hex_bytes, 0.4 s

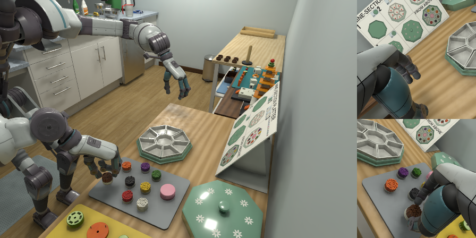R -213 572 524, 1 100 1, 99 -1 11, 17, tips 21 32 153, 23 83 155, 9 54 85. L 6 511 1013, 0 100 1, -84 -1 55, 59, tips 21 -18 153, 33 -98 154, 9 -98 154. Base. Camera 647, 3 55 84, 100 -5 0

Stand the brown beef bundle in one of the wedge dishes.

C0DAAD74F800800800FC88008008008008008008008008008008008008008008007F4800800800800800800800800800800800800
